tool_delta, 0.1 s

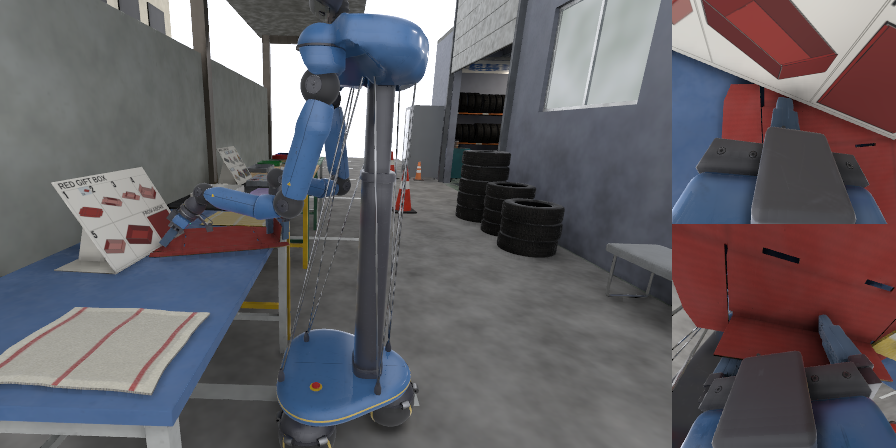R -224 416 1380, 0 100 0, -70 0 71, 94. L -591 404 1199, -63 77 -10, -15 0 99, 0. Base. Camera 1232, 1 26 97, 100 -3 0

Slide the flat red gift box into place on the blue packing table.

R502498501500500502500 L497528498499500502500 B500500500
